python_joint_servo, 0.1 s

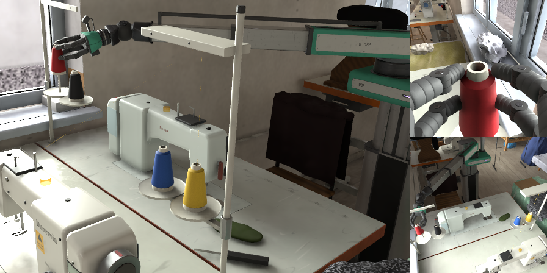R joints 44 256 270 63 -33 23, 1007 -755 373, 94 -24 -24, -24 -97 0, 25, tips 18 -21 146, 18 20 146, -18 22 146, -18 -23 146. Torso joints 903. Camera 1787 816 735, -64 -67 -37, -73 68 4
arm.servo_j([0.765, 0.256, 0.270, 1.101, -0.569, 0.400])
arm.gripper.move(0.025)
arm.move_thumb(0.018, -0.021, 0.146)
arm.move_index(0.018, 0.020, 0.146)
arm.move_middle(-0.018, 0.022, 0.146)
arm.move_ring(-0.018, -0.023, 0.146)
torso.move(0.903)

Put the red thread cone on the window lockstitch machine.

arm.servo_j([0.765, 0.256, 0.270, 1.104, -0.568, 0.397])
arm.gripper.move(0.010)
arm.move_thumb(0.018, -0.010, 0.143)
arm.move_index(0.018, 0.005, 0.141)
arm.move_middle(-0.018, 0.006, 0.141)
arm.move_ring(-0.018, -0.007, 0.140)
torso.move(0.875)
